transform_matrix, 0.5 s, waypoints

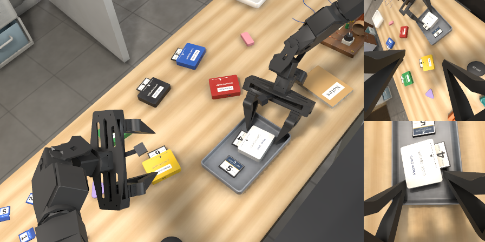R 335 -77 16, -6 57 -82, 99 13 2, 64. L 403 174 193, -1 -68 -73, -56 61 -56, 66. Camera 81 352 790, 44 -36 -82, -74 -66 -11
right matrix: -0.118 0.991 -0.057 0.335 0.810 0.129 0.571 -0.077 0.574 0.021 -0.819 0.016; gripper: 0.064
left matrix: -0.831 -0.556 -0.010 0.403 -0.402 0.613 -0.680 0.174 0.384 -0.561 -0.733 0.193; gripper: 0.066

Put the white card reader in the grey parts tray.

right matrix: -0.116 0.992 -0.051 0.335 0.811 0.125 0.571 -0.079 0.573 0.025 -0.819 0.037
